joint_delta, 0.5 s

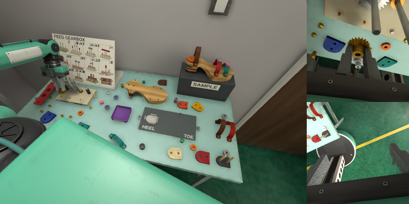R joints 148 61 -120 97 -62 108 -147, 495 -412 522, 0 0 -100, 0 -100 0, 110. L joints 72 89 -92 76 99 -94 9, 355 717 110, -38 -17 -91, 40 -91 0, 20. Torso joints 675. Base. Head 27 52. Camera 120 35 659, 55 28 -79, 46 -89 0

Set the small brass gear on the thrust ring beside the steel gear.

R501501500501500500501500 L626424484467463389478480 B500500500 E500500
